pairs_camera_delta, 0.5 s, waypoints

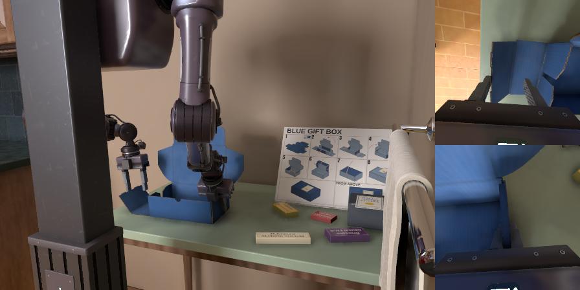R 14 214 1215, 21 79 58, 93 3 -38, 9. L -300 157 1318, 13 98 13, 92 -7 -39, 63. Base. Camera 1226, -3 -98 -17

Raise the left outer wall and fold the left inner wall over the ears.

R: position x=+0 y=+8 z=+1 rotation rx=+0.0 ry=-0.1 rz=+0.2 grip=-3 | L: position x=+39 y=-18 z=-19 rotation rx=-1.6 ry=+1.2 rz=-6.5 grip=-47 | base forward=+0 left=+0 turn_left=+0.0
